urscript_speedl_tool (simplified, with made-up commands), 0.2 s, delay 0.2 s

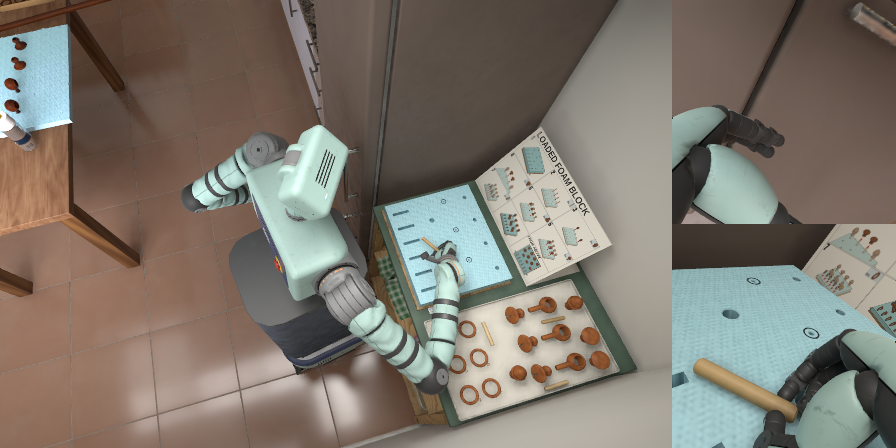R 290 1336 515, -33 89 33, 71 0 70, 3, tips 15 27 90, 15 49 92, 5 36 63. L -228 1524 849, 3 94 33, -92 16 -35, 81, tips 13 10 103, 18 -89 104, 3 -90 105. Base. Camera 2216, -3 91 42, 100 3 0

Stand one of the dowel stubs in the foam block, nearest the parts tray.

right: speedl(in_tool([0.008, 0.001, -0.015, 0.00, 0.00, 0.00]), a=5)
right: rq_move(255)
right: set_thumb([0.000, 0.010, -0.005])
right: set_index([0.005, -0.006, -0.004])
right: set_middle([0.000, 0.000, -0.005])
left: speedl(in_tool([0.000, 0.000, 0.000, 0.00, 0.00, 0.00]), a=5)
left: rq_move(0)
left: set_thumb([0.000, 0.000, 0.000])
left: set_index([0.000, 0.000, 0.000])
left: set_middle([0.000, 0.000, 0.000])
set_base([0.000, 0.000, 0.00])
